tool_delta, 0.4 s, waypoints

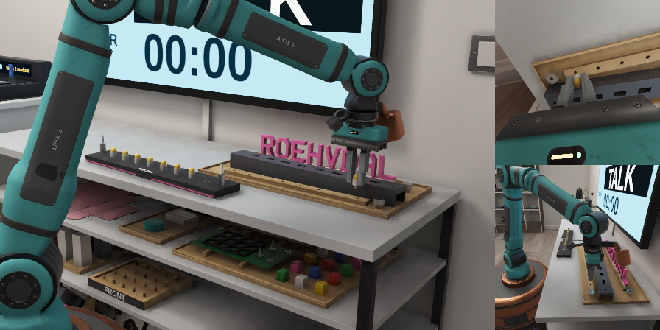R 250 352 1248, 0 100 1, -80 0 60, 15. Base. Camera 416, 1 25 97, 100 -3 0

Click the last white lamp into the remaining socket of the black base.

R525571456500501501485 B500500500
